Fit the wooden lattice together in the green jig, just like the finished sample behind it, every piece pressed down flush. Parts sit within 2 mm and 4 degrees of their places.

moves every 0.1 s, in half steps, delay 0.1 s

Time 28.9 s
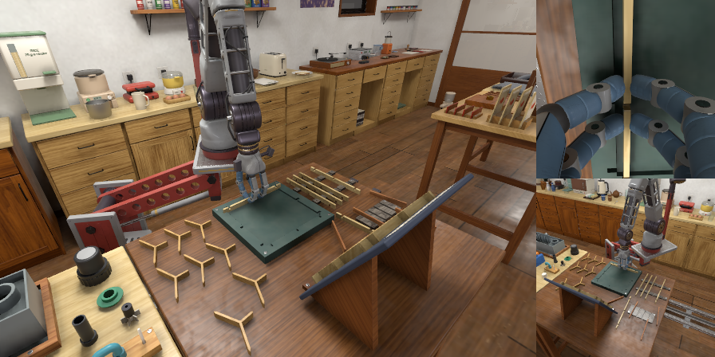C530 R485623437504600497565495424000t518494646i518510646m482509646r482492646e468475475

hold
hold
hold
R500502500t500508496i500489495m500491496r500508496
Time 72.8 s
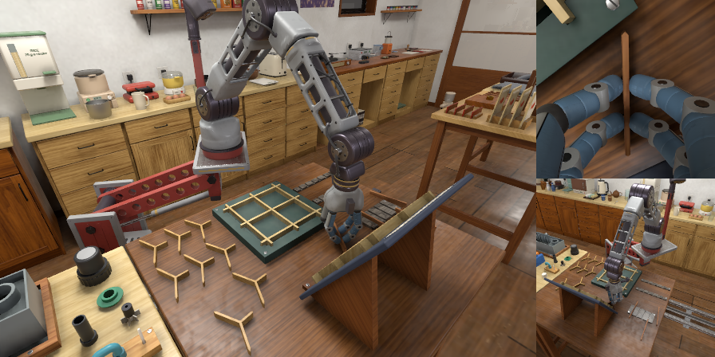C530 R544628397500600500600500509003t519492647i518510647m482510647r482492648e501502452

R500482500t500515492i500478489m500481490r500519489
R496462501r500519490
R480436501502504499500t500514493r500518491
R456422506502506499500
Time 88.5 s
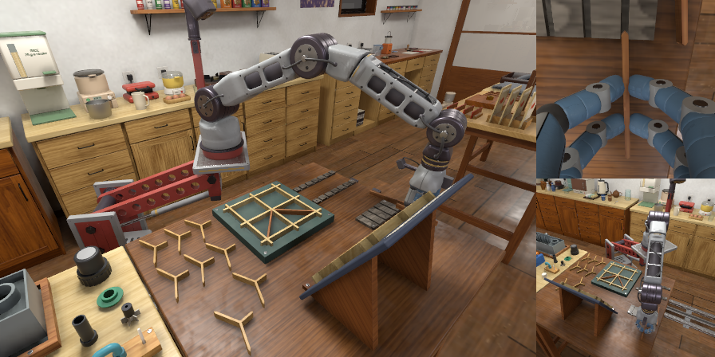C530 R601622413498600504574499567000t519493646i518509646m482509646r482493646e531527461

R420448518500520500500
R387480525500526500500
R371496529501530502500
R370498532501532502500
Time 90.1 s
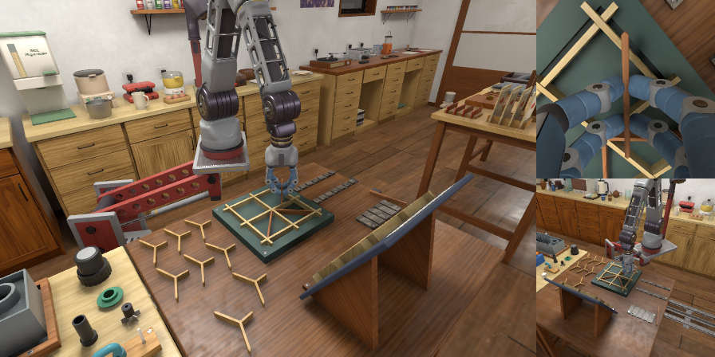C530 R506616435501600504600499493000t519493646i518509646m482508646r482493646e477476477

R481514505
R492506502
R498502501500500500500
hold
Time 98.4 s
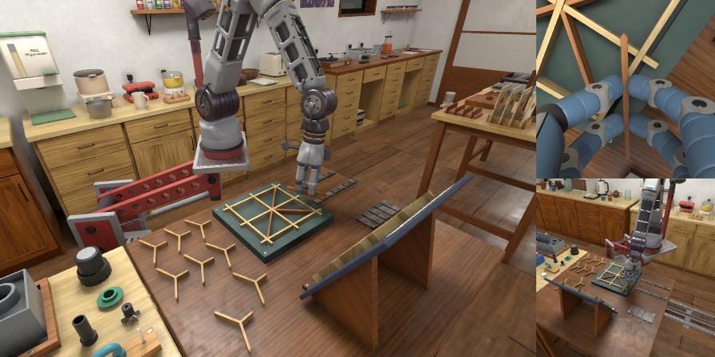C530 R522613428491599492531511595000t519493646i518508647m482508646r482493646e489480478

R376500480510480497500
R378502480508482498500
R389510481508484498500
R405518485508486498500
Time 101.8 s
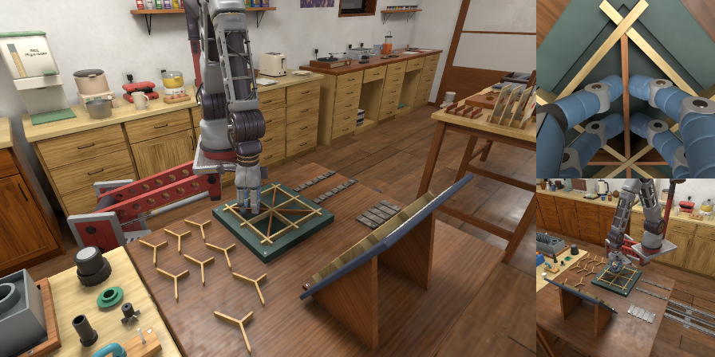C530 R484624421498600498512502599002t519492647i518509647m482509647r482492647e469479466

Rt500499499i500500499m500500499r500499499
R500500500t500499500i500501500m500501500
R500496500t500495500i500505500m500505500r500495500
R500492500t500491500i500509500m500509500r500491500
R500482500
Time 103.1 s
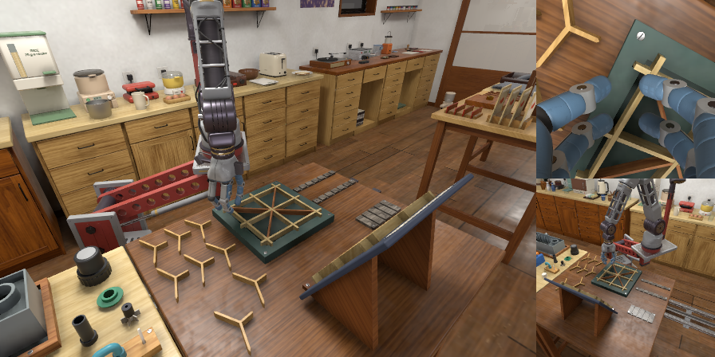C530 R467615415500600498545502589022t519481646i518519647m482519647r482481647e458476470

R423534469500546500500
R444538478501532502500
R465532487501520502500
R486518494
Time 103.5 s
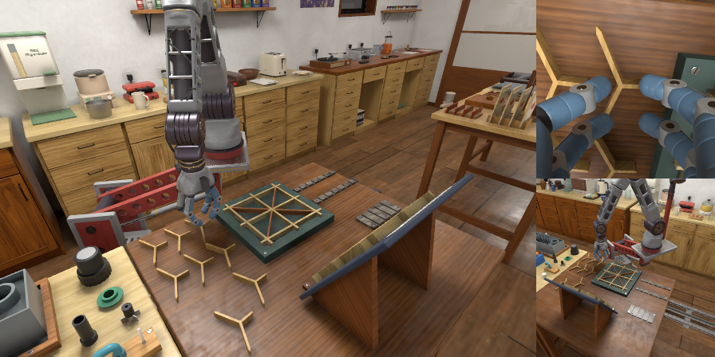C530 R450621408500600500571500570022t519481646i518519647m482519647r482481647e450480461

hold
R500500500498500501500
hold
hold
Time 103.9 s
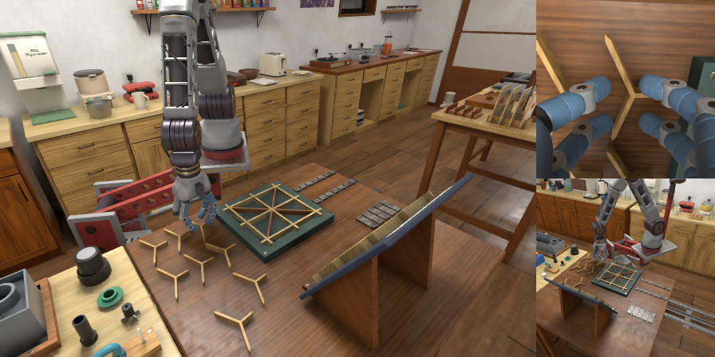C530 R448623407500600499574501567022t519481646i518519647m482519647r482481647e449482459

hold
R500514500t500503500i500496500m500497500r500504500
R500528500t500504500i500495500m500495500r500506500
R500526500t500504500i500495500r500506500
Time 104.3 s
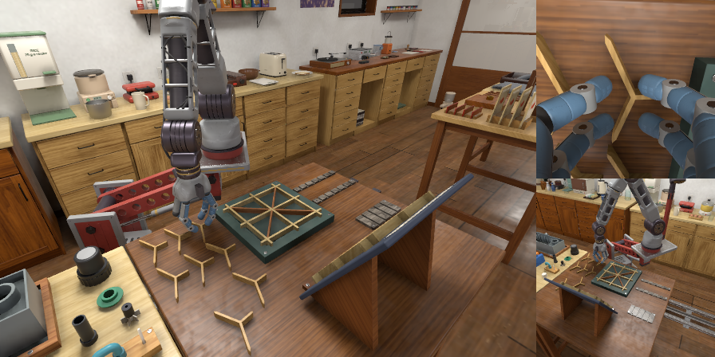C530 R448625407500600499574501567019t519483646i518517647m482518647r482482647e449482458

R500514500t500504500i500494500m500495500r500506500
R500506500t500504501i500494500m500495500r500506500
R500504500t500504501i500494500m500495500r500506500
Rt500505500i500494500m500495500r500506500
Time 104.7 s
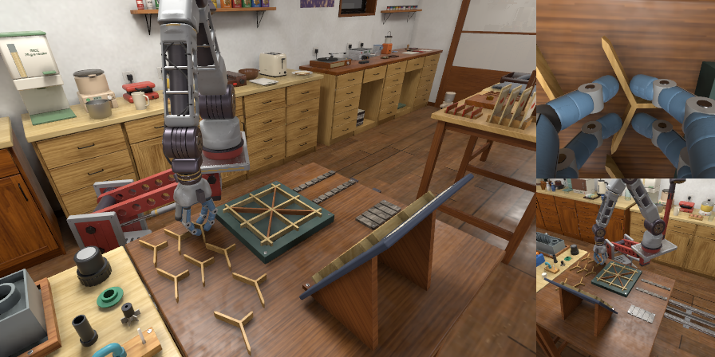C530 R448628407500600499574501567007t519488647i518511647m482512647r482489647e449484455

Ri500499500m500495500r500503500
Rt500506497i500492496m500493497r500508496
Rt500510495i500484492m500486493r500515492
R500498500t500514493i500478489m500480489r500521489
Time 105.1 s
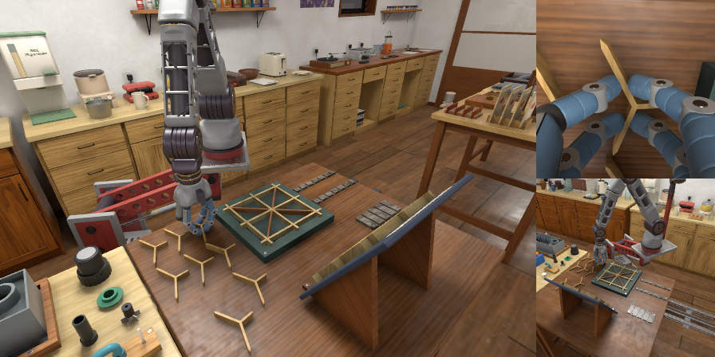C530 R448628407500600499574501567003t519490647i518509647m482510647r482492647e449484455

R500482500i500480490
R502462501
R517436508501492502500
R536422517502480501500
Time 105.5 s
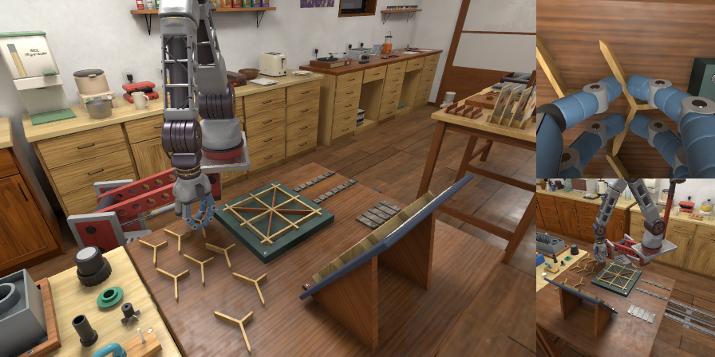C530 R449623408500600499574501567001t518491646i518508646m482509646r482492647e450482458

R563444533502462501500
R587478545504448501500
R601498551504442501500
R600502554504442501500
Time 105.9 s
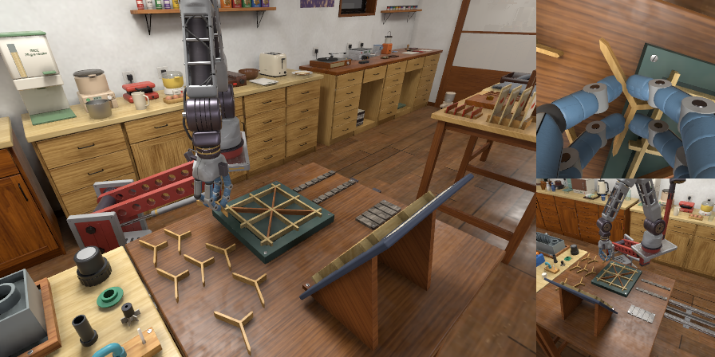C530 R463613415498600501551500586001t518491646i518508646m482509646r482492647e456476470

R590514550506446500500
R578524541506454500500
R555526528504468499500
R532518518501480498500
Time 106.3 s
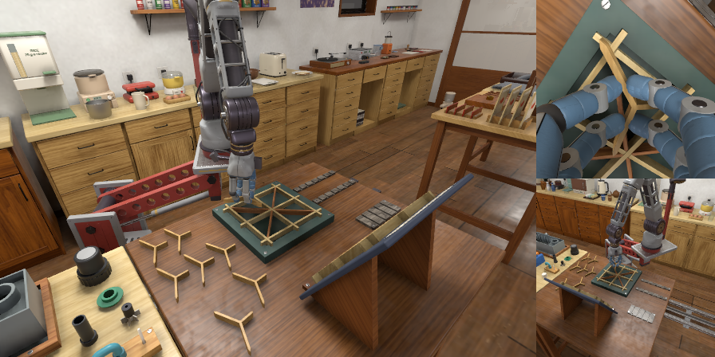C530 R481617425496600503517498599001t518491646i518508646m482509646r482492647e465476472

R515510508
hold
R502500499500498500500
hold
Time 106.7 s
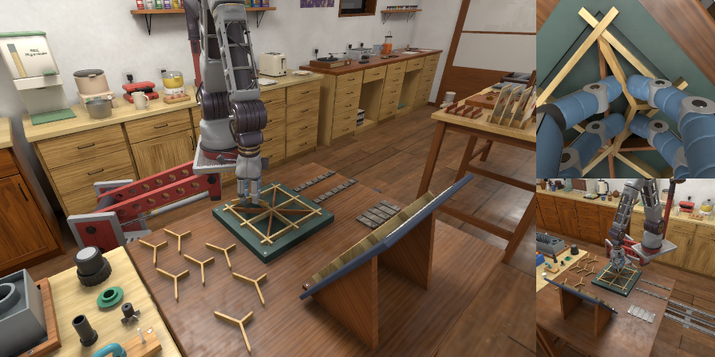C530 R484618426497600503511497599001t518491646i518508646m482509646r482492647e468476472

hold
hold
R500502500500504500500
R500504500498506501500
R498504501501506502500
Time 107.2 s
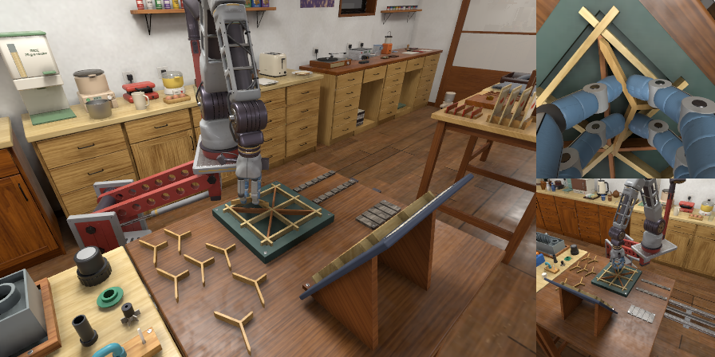C530 R484619426496600503512497599001t518491646i518508646m482509646r482492647e468476471

R500506500
R501506498504502501500
R505504496506502498500
R505502496505502496500
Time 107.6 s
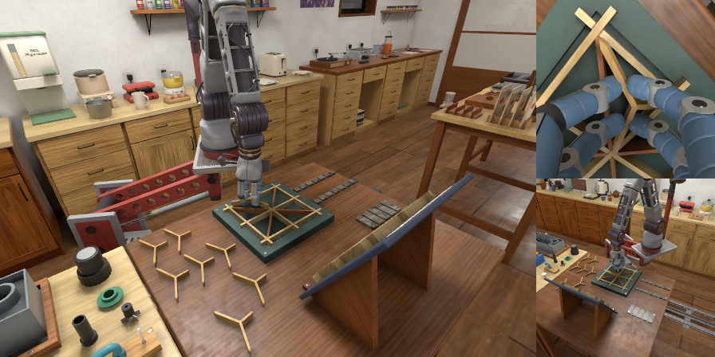C530 R484620426496600505514496599001t518491646i518508646m482509646r482492647e469477470

R501504498502502493500
R498504499500500494500
R496502499497498497500
R498502501494498500500
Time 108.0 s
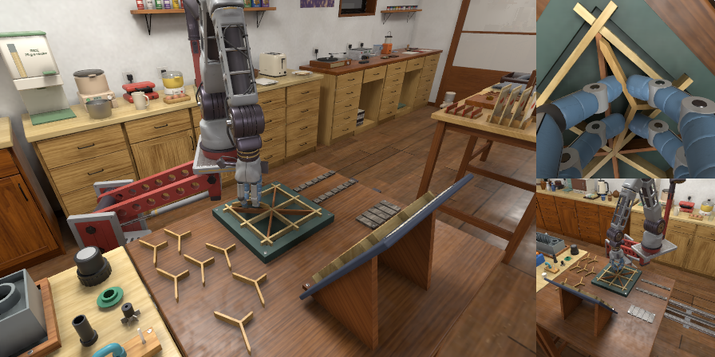C530 R485620426499600506515494599001t518491646i518508646m482509646r482492647e468478468

R499502504488500501500
R502506506488500501500
R501508504492500500500
R500508500
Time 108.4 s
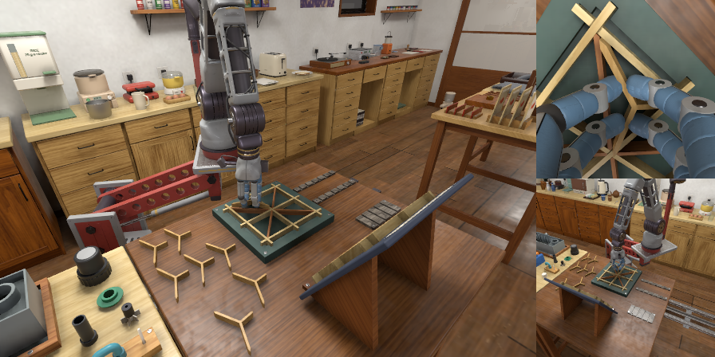C530 R485621426499600499514501599001t518491646i518508646m482509646r482492647e468477470

hold
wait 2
R500502500t500506497i500490495m500490496r500510495
R500504500t500499500i500499500m500499500r500501500
Ri500501500m500501500r500499500
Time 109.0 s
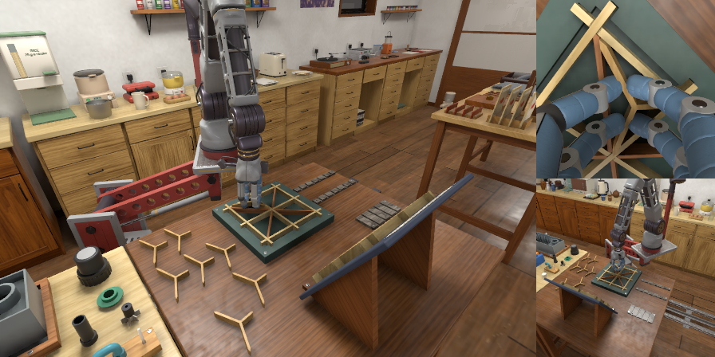C530 R484622426499600498514502599001t518491646i518508646m482509646r482492647e469477470

hold
Rt500499500i500500499m500500499r500499500
R500500500i500501500m500501500r500498500
R500494500t500495500i500505500m500504500r500494500
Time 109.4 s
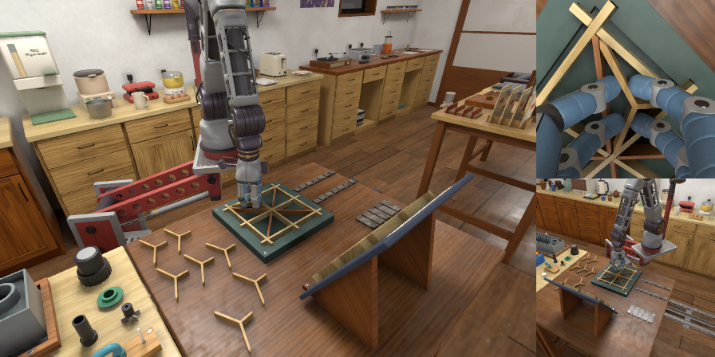C530 R484622426499600498514502599005t518489647i518510647m482511647r482492647e469477470

R500490500t500491500i500508500m500508500r500489500
R501486496502496499500t500491500r500490500
R501482489502492499500i500504500m500504500r500495500
R499486480t500499500i500501500m500500501r500499500
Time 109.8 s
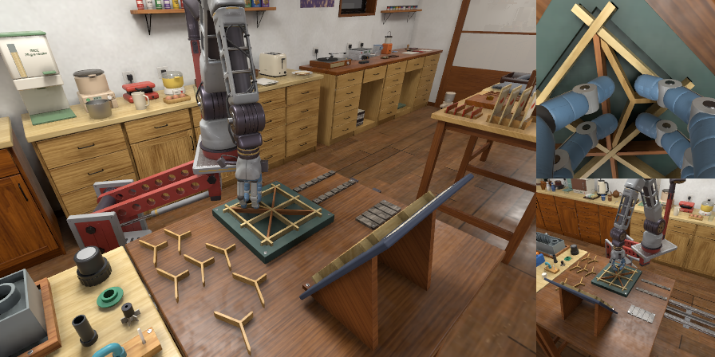C530 R485620426499600499513501599019t518482646i518517647m482517646r482483646e468477471

R498496476t500502500m500499500r500501500
R497508482t500503500
R500512492
R500512500
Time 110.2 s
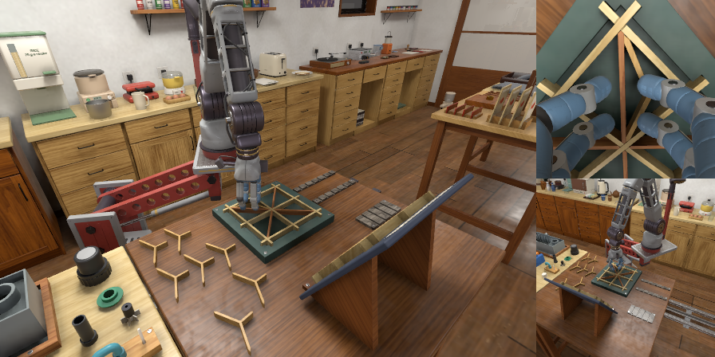C530 R484619422499600499511501599020t518482646i518518647m482518647r482482646e467477470

R500510500
hold
R500504500
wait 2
R500496500t500498500i500502500m500502501r500499500
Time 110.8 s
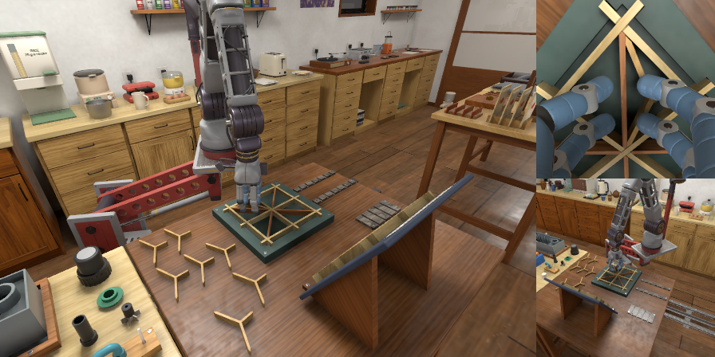C530 R484621422499600499511501599019t518483646i518517646m482517646r482482646e468478468

R498488499m500503501
R483476492500508500500
R464470481500518500500m500501500
R435478466500532500500
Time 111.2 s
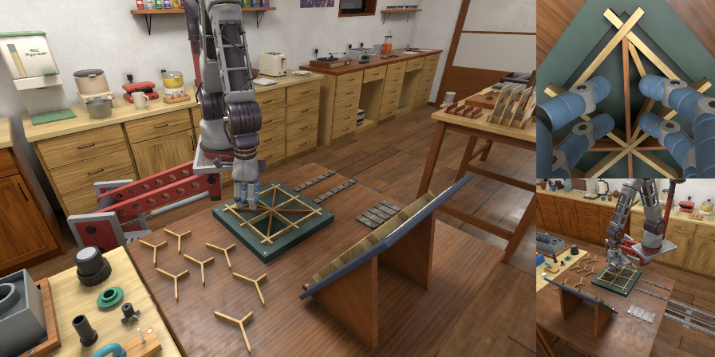C530 R482617421499600500514501599022t518481646i518519646m482519647r482481646e467477470

R410492452500544500500
R396498446500550500500
R394500446498552501500
R394500446498552501500
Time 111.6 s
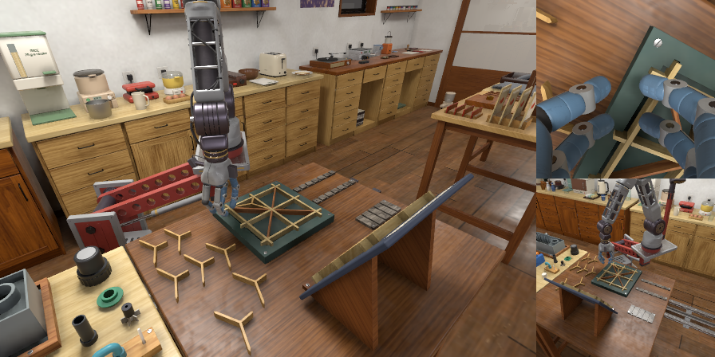C530 R463615411500600500544500590022t518481646i518519646m482519647r482481646e458477468

R396504446500550500500
R405516449501546502500
R420532458501540502500
R442536470499528502500
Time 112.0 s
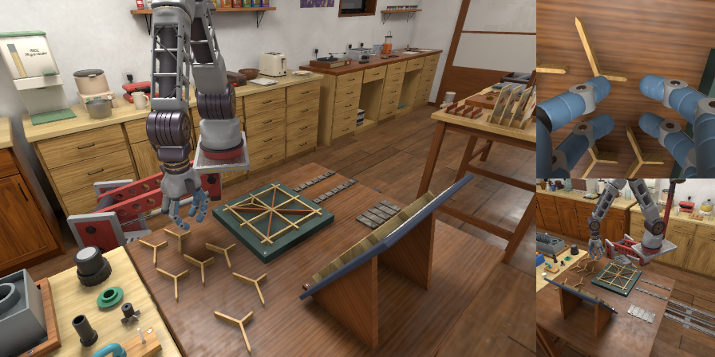C530 R442618400500600500573500569022t518481646i518519646m482519647r482481646e448481460

R464532481499518502500
R483520492
R495508497500502500500
hold
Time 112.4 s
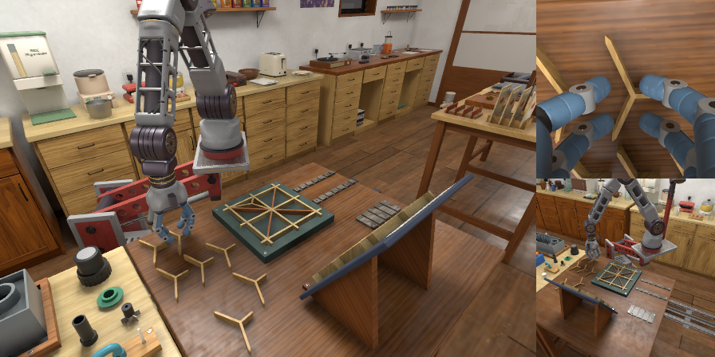C530 R435623397499600500580501560022t518481646i518519646m482519647r482481646e443486454

hold
hold
R500514500t500503500i500497500m500496500r500503500
R500528500t500505500i500495500m500494500r500505500
R500526500
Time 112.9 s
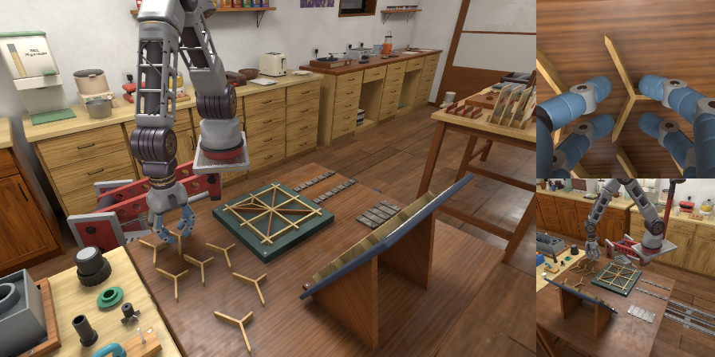C530 R436625397500600500580501560020t518482646i518518646m482518647r482483646e443486453

R500514500t500505500i500495500m500494500r500505500
R500506500t500504500i500495500m500494500r500505500
Rt500504500i500495500m500494500r500505500
Rt500505500i500495500m500494500r500505500
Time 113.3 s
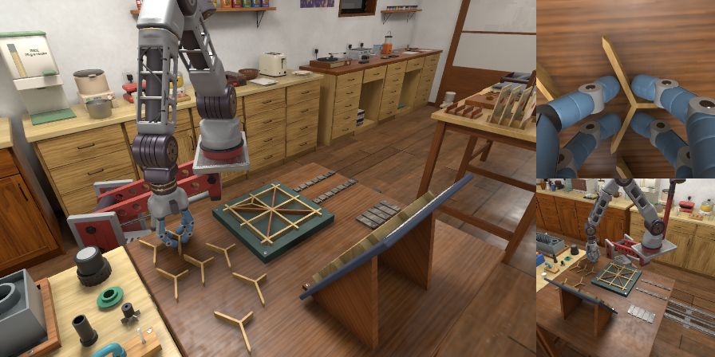C530 R436628397500600500580500560008t518488646i518512647m482511647r482489647e442488450

Ri500495500m500499499r500501500
Rt500501499i500498499m500496498r500502499
R500502500t500505497i500491496m500489495r500510496
Rt500510495i500484492m500482492r500517492
Rt500513493i500481490m500479489r500521489
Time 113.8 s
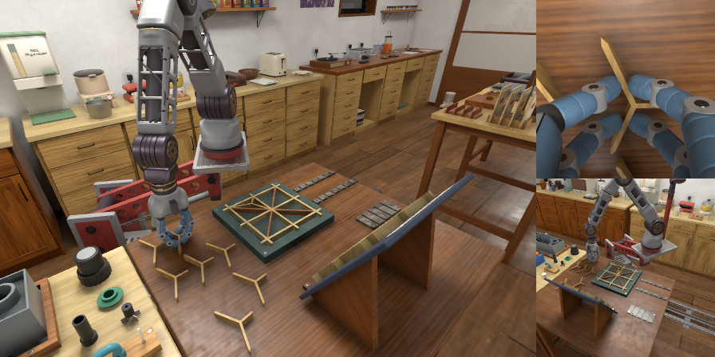C530 R436628397500600500580500560003t518490646i518509647m482509647r482490647e442488450

R500490500t500513494i500482491m500480490r500520490
R500472500
R509448502500508500500
R524426504500520500500
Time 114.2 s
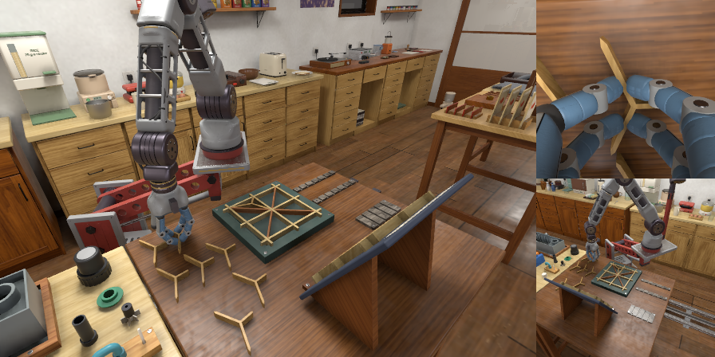C530 R436626397500600500580500560001t518491646i518508646m482508646r482491646e443487452

R550432509498540501500
R579462516498564501500
R599492521499582498500
R603500521499586496500
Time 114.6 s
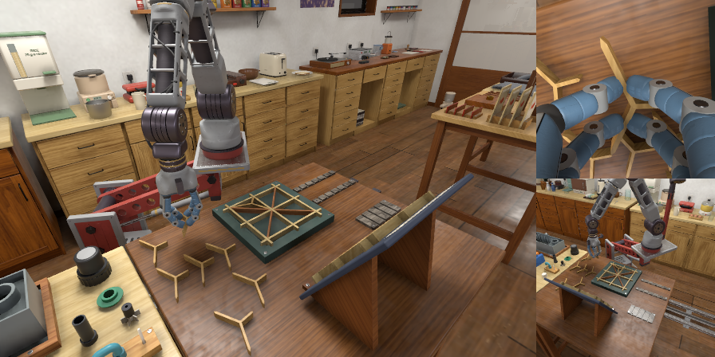C530 R446613399499600499593501536001t518491646i518508646m482508646r482491646e449480462

R601500522499588496500
R601500522501588496500
R603500521501588496500
R603500521499586496500
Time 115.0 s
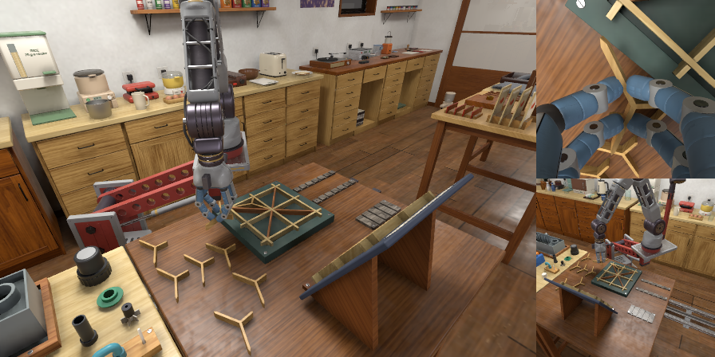C530 R467613403501600498597499474001t518491646i518508646m482508646r482491646e458479464

R603502521499586496500
R601500522501588496500
R603500521501588496500
R603500521500586494500
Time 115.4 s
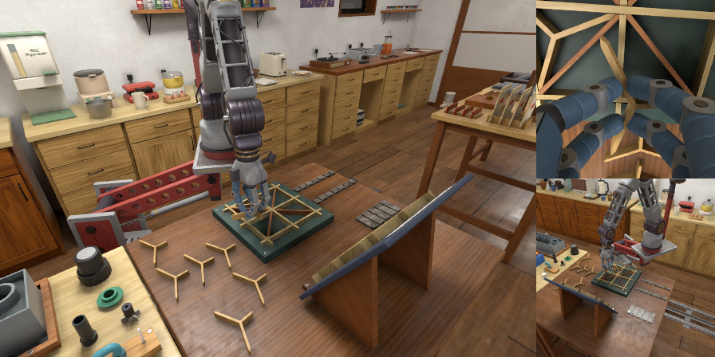C530 R489613408501600497563497422001t518491646i518508646m482508646r482491646e468479467

R597508519500582494500
R586518518501574496500
R568524514501558496500
R544520509501538496500
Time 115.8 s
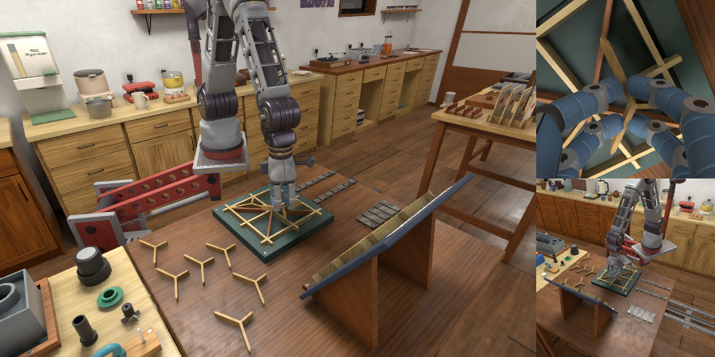C530 R509615412503600496509496401001t518491646i518508646m482508646r482491646e478481467

R522514504501522498500
R509508502499510498500
R504502501
hold
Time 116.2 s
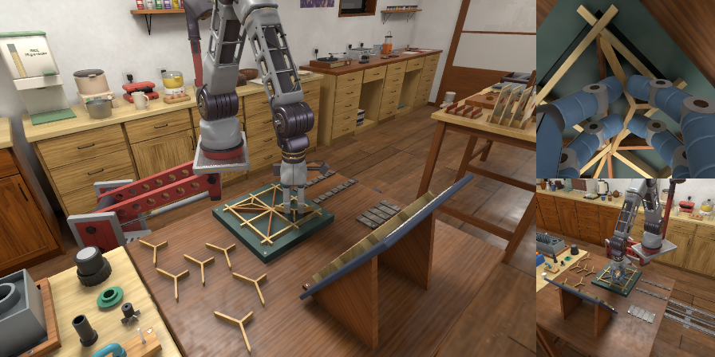C530 R516618413504600496490497401001t518491646i518508646m482508646r482491646e482483466

R500500500
hold
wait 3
R500502500501502502500
R500504500498502501500
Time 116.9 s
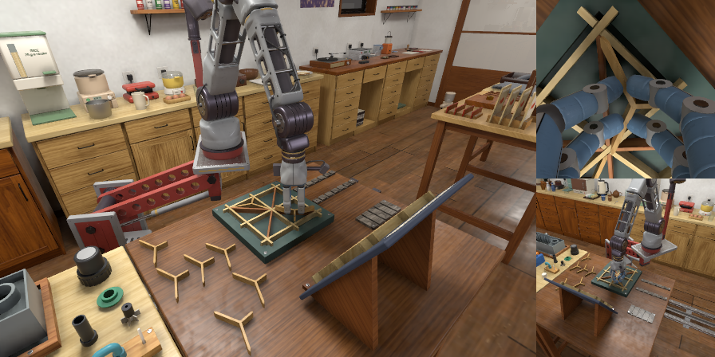C530 R516618413504600496490496401001t518491646i518508646m482508646r482491646e482483466

R501506502
R497506503496500499500
R495504504494502502500
R495502504495502504500
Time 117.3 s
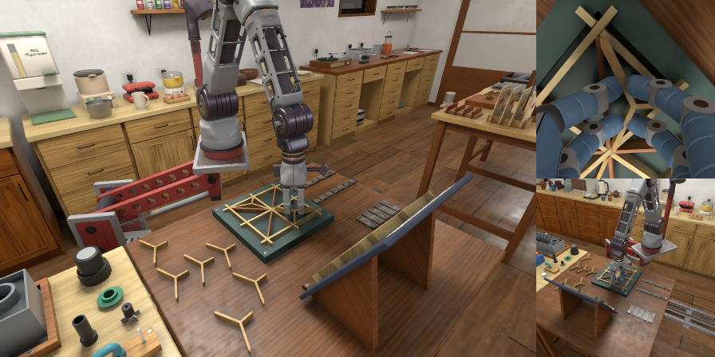C530 R516619414504600494489495401001t518491646i518508646m482508646r482491646e482483466

R499504502498502507500
R502504499500500508500
R504502501501498504500
R502502499506498500500
